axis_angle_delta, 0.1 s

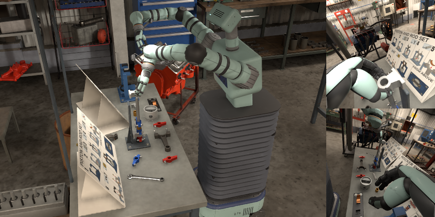R 454 -339 337, -39 27 -88, 57 82 0, 25, tips 13 20 105, 20 58 105, 6 58 106. L 582 120 305, 48 -1 -88, -1 -100 0, 23, tips 13 -20 104, 20 -55 105, 5 -56 106. Base. Camera 755 1500 1074, -18 -83 -53, -97 22 -2

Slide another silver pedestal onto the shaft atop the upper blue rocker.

right position: 0.0 0.0 0.0; rotation: -0.95 -0.33 -0.01 0.1; gripper: 2.6; thumb: 0.0 0.0 0.0; index: 0.0 0.1 0.0
left position: 0.0 0.0 -0.6; gripper: 0.8; thumb: 0.2 -1.9 -0.6; index: -0.2 1.0 -0.3; middle: 0.0 1.0 -0.4
base: 0.0 0.0 0.0
